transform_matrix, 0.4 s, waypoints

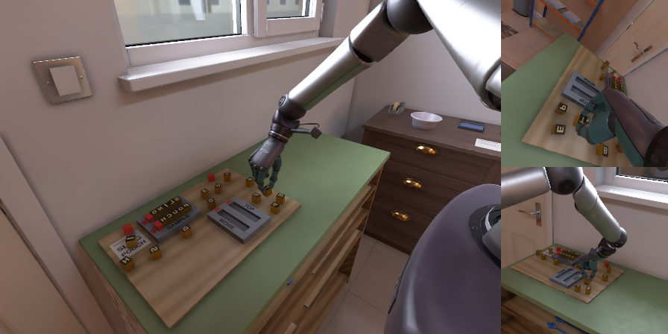R 551 -131 926, -1 -1 -100, 1 100 -1, 7, tips 15 32 124, 15 64 125, 7 44 65, -10 41 58, -21 40 53. Base. Camera 140 307 1361, 63 -57 -52, -68 -73 -2
matrix: -1.000 0.010 -0.009 0.551 0.010 1.000 -0.011 -0.131 0.009 -0.011 -1.000 0.926; gripper: 0.007; thumb: 0.015 0.032 0.124; index: 0.015 0.064 0.125; middle: 0.007 0.044 0.065; ring: -0.010 0.041 0.058; little: -0.021 0.040 0.053
base: 0.000 0.000 0.000

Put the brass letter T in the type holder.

matrix: -0.998 -0.069 -0.008 0.517 -0.069 0.998 -0.011 -0.051 0.009 -0.011 -1.000 0.935; gripper: 0.000; thumb: 0.016 0.046 0.120; index: 0.017 0.049 0.120; middle: 0.007 0.045 0.063; ring: -0.010 0.041 0.057; little: -0.021 0.041 0.051
